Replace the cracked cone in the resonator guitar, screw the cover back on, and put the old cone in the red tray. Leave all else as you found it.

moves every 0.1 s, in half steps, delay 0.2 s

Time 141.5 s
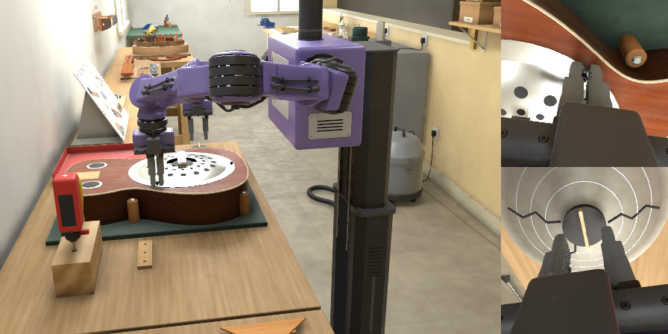C519 R456626685500600499401500484036e523576736 L442618558500600500401500484008e493543494

hold
L500500500
L500496500
L500486500
L497468495
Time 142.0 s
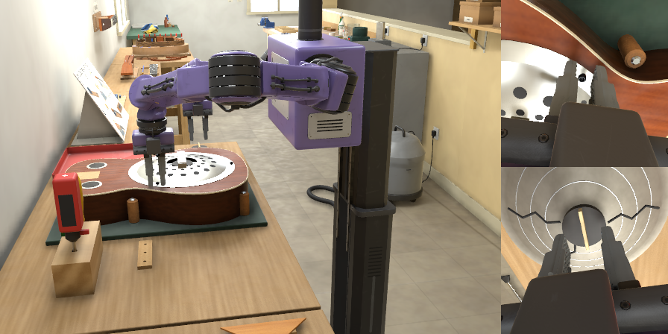C519 R456626685500600499401500484036e523576736 L442618558500600500401500484018e493543494

L491444478
L483422459500500500540
L474402439498500501540
L470392427500500500540
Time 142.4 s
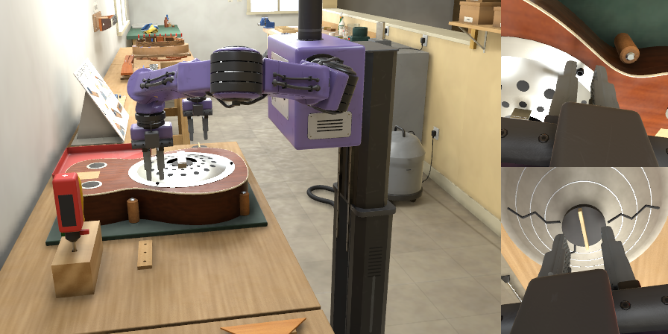C519 R456626685500600499401500484036e523576736 L441612557500600500401500484018e494542494

L466388419500500500533
L465392412
L460402403
L456416392
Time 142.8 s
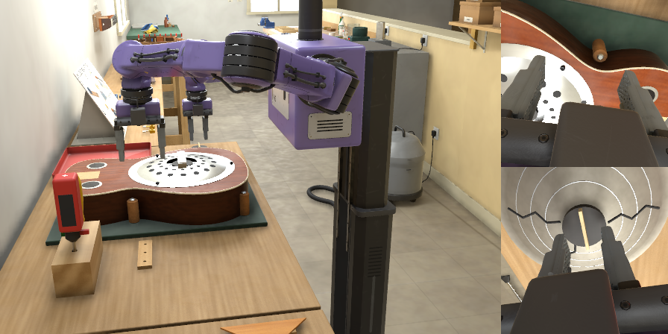C519 R456626685500600499401500484036e523576736 L436595545500600500401500484080e500535491

L451434383
L448452376
L445470371
L443484367
